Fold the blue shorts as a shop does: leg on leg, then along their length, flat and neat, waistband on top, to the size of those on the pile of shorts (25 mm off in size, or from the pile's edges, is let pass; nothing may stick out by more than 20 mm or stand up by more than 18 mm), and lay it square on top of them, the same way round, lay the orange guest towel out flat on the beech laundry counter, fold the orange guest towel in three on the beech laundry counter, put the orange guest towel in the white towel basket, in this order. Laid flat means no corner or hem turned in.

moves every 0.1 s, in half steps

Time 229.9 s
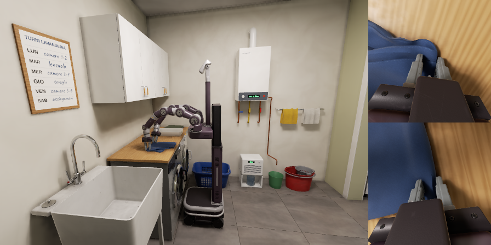C511 R409648708490581443403506525022e464552737 L402650655507597478401509508022e451550655

R508502497 L510504498
R510502498500500500494 L511504499500500500495
R510500498 L511504499
R510502498500500500493 L511504499500500500492
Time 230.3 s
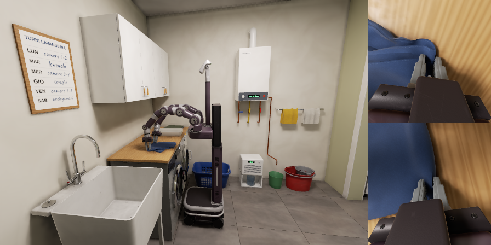C511 R410648708490581443403505525014e464551737 L403650655506598479401508508014e451549655

R508502497 L511504499
R510502498501500499493 L513506498499500499494
R511502497 L514504496
R508504497501500499495 L511506497499500499495
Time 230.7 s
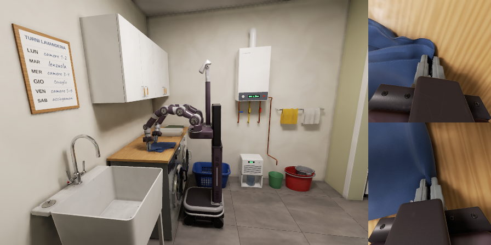C511 R411648708490581443403506525008e465550737 L405649655506597479401508508009e452548655

R506504500500500500495 L508506497499500499495
R503502500 L507506498499500499495
L505506497499500499495
L505506497
L505504497
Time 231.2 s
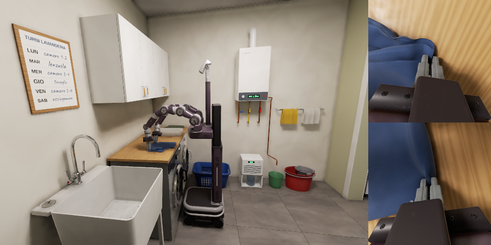C511 R412648708489581442403505525008e465550737 L405649655507597478401508508008e452548655

hold
hold
R508496500501498501500 L508498497500500503500
R513488498503498503500 L512492495502502504500
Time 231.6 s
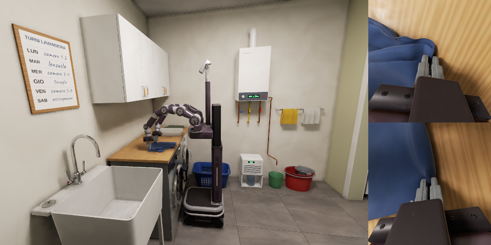C511 R412647708489581443403504524008e465550737 L405648655505598479401507508007e452546655

R514482496504498504500 L515486495500502506500
R514478496503498505500 L515480495499502507500
R517476496502496507500 L515476495500502508500
R518474495 L517474496502502507500
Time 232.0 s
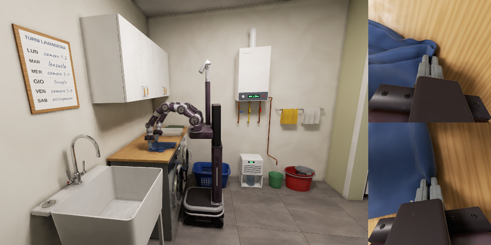C511 R415643707487582444403500523008e468544736 L408645654500598479400502509006e456540654

R518470495502496504500 L517470496500502506500
R518468495502496504500 L518470495500502506500
R520468496502498504500 L518468495500502506500
R520466496502498504500 L519466493500500506500
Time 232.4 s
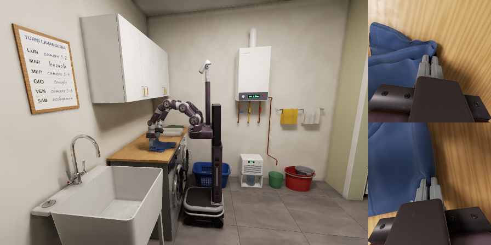C511 R418637706485582445402496521008e471537735 L412638653495598480401497511006e460532653

R521464495502496504500 L521464495499500507500
R522462493502496507500 L521462495500502508500
R524458492502498507500 L521460492500502508500
R525454490502502510500 L522454490500502508500
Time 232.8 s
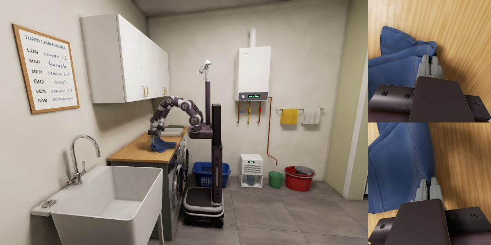C511 R422629704482582446402491520008e477529734 L415631652489597480401491512006e466524652

R526448489502502510500 L525448487502502510500
R529444486502502510500 L526442486502502510500
R532438483502500510500 L527438484500502508500
R532436483502500510500 L526434483499502510500
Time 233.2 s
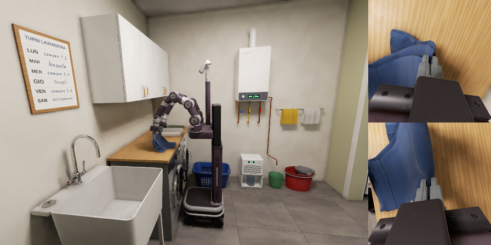C511 R428617701474581448404483521008e486518731 L421619649481597482402484513006e476514648

R530434481502500510500 L526434480501502511500
R529436480502502510500 L526434480502500510500
R529438480502502510500 L524438482500500508500
R526442483502502510500 L520442483500502508500
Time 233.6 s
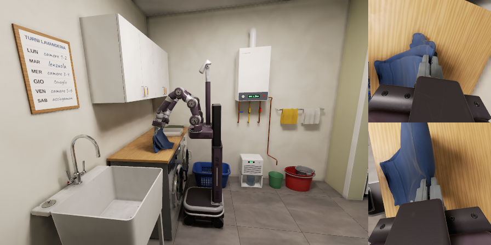C511 R434604697467580450406476522007e499508729 L426606645474595483404476514006e489505645

R523444483500500508500 L517444483500502508500
R520446483500500506500 L517446483500500508500
R519446482500500506500 L516446482500500506500
R517446481502502507500 L516446482500502506500
